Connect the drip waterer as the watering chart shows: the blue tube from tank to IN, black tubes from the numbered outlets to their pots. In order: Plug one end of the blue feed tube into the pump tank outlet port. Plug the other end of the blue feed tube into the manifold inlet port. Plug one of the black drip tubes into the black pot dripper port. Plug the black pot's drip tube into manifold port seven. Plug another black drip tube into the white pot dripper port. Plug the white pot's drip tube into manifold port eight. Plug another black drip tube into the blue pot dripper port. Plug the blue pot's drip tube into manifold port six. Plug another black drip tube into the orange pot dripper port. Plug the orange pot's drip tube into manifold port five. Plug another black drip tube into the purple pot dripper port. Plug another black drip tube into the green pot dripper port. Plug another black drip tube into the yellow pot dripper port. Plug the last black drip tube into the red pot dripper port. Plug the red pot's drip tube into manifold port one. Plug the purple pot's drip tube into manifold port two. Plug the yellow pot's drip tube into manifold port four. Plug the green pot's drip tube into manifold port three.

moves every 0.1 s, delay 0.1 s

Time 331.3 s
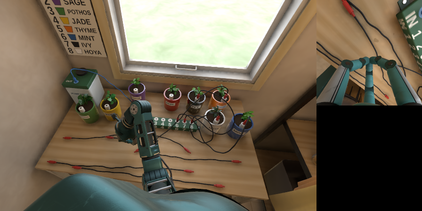C552 R468675332500600500596500528000t500492652i507504652m493504653e500640277 E541552

R502521497
R501514499
R501511499
R501507500
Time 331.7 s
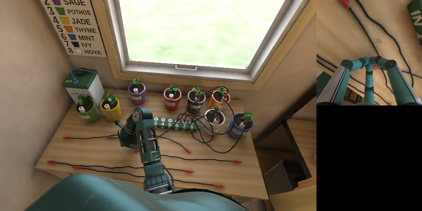C552 R469684331500600500596500528000t500492652i507504652m493504653e501642274 E541552

R501505500
R502502503
R505501505
R509499509
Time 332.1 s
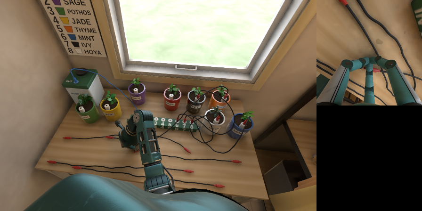C552 R469687332500600500596500528000t500492652i507504652m493504653e502642274 E541552

R513500511
R514500513
R514500513t500509495i490494494m511494493
R511500510t500522487i475486481m526485479
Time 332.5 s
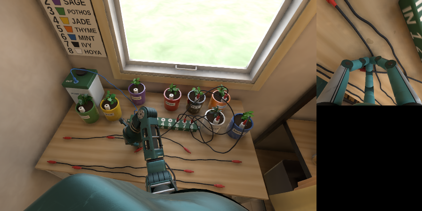C552 R474687336500600500596500527000t500492652i507504652m493504653e503641277 E541552

R508499507t500532476i464479464m537478461
R502498502t500533476i464479463m538478460
R497496497500500501500t500532476
R495489495499500503500t500532476
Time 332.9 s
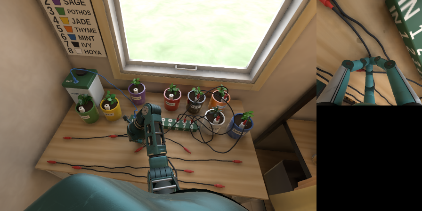C552 R477686339500600500596500527000t500494651i505503651m495503652e504640279 E541552

R495481495498500506500
R495471495497500512500m538478461
R495464494495500518500t500533476i464479463m539478460
R493459494494500521500t500530478i466481467m536479464
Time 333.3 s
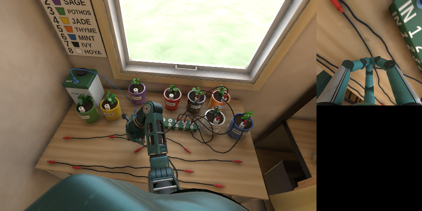C552 R475679337491600498596510527000t500494651i505503651m495503652e505640279 E541552

R489458493493501522500t500525483i472484475m530483473
R483458491493501521500t500519488i479488483m524486481
R478459489494500519500t500512492i486492490m516491488
R473461486495500517500t500506496i494497496m508495495
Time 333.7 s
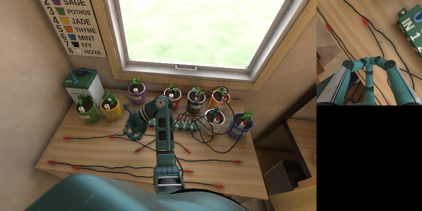C552 R469661333461592490588540524000t500494652i506503651m495503652e509638282 E541552

R469462484495500516500t500501498i499500499m503498498
R466463482495500515500m503498498
R465463482496500515500m503498498
R464465481496500514500i498499499
